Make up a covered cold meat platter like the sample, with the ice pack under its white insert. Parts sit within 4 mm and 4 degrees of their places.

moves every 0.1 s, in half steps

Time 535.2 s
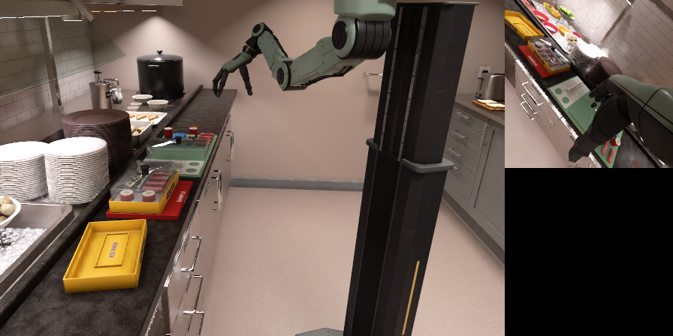C522 R486584660500600500405500469115t519487648i527625649m505626650r484626645e540557599

hold
B498500497
B493500490
B487500480
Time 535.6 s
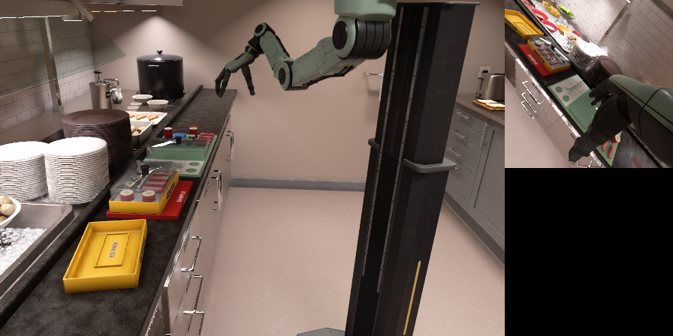C522 R490585662500600500404500471115t519487648i527625649m505626650r484626645e543557600

R508498502 B481501470
B475501461
B469501454
B465502448
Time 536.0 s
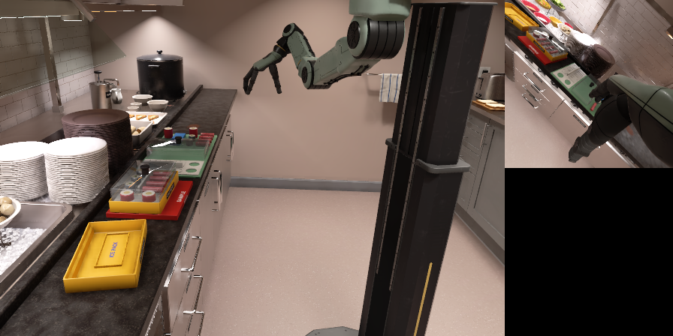C522 R522585678500600500401500483115t519487648i527625649m505626650r484626645e563557607

R503498499 B463502442
R504498500 B461502441
B459502439
B459502437
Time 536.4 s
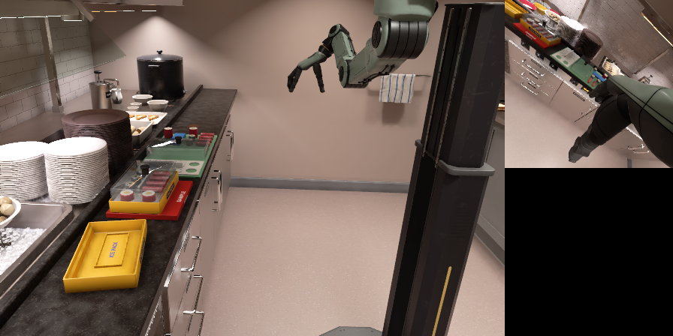C522 R571585692500600500400500502115t519487648i527625649m505626650r484626645e598556615

B460503438
B462502442
B465502448
B469502453
